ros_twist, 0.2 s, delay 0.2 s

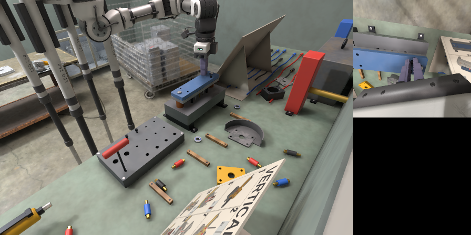R 695 83 996, 1 0 -100, -11 99 -1, 9. Base. Camera 966 -596 1343, -41 67 -62, 87 48 -5

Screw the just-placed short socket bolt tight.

twist: {linear: {x: 0.002, y: -0.001, z: -0.001}, angular: {x: -0.01, y: 0.00, z: 0.70}}
gripper: {position: 0.024}
cmd_vel: {linear: {x: 0.000, y: 0.000}, angular: {z: 0.00}}
